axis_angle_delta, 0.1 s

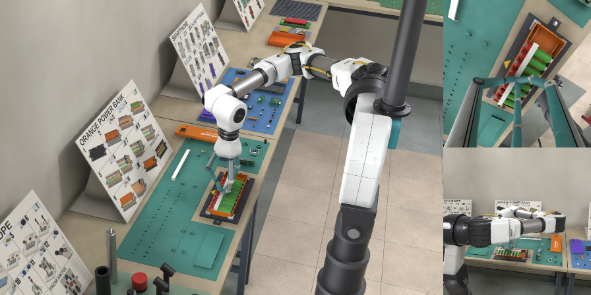R 412 -172 41, 0 0 -100, -100 -1 0, 2, tips 0 -10 198, 4 4 199, -5 4 199. Base. Camera 65 1356 1227, 20 -81 -55, -96 -27 6

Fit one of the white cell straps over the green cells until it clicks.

position: 0.0 0.0 -0.4; rotation: -0.16 0.96 -0.22 0.1; gripper: 0.3; thumb: 0.0 1.1 -0.3; index: -1.4 -1.0 -0.7; middle: 1.6 -1.0 -0.7
base: 0.0 0.0 0.0
